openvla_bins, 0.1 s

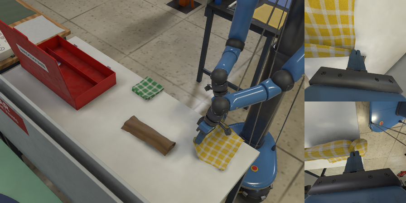R 351 72 1603, 18 84 50, 68 -48 56, 3. L 216 180 1492, -32 73 61, -62 32 -71, 2. Base. Camera 1305, 3 -69 -72

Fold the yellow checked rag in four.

128 128 128 129 127 129 14 128 128 128 128 128 128 3 128 128 128
